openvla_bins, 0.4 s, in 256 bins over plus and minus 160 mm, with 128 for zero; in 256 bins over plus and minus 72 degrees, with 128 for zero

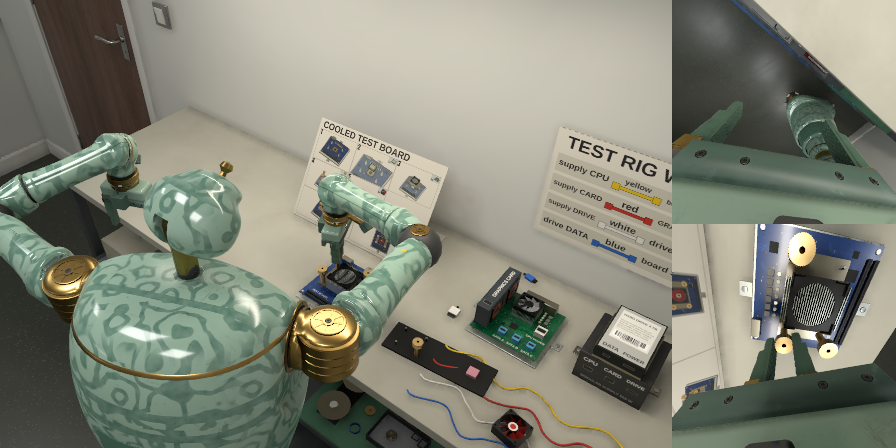R 4 80 1535, 1 76 64, -30 62 -73, 22. L -482 -1 1440, 2 77 64, 96 16 -22, 110. Base. Camera 1981, -2 -77 -64

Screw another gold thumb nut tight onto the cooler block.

127 128 128 129 194 184 37 128 128 128 128 128 128 255 128 128 128
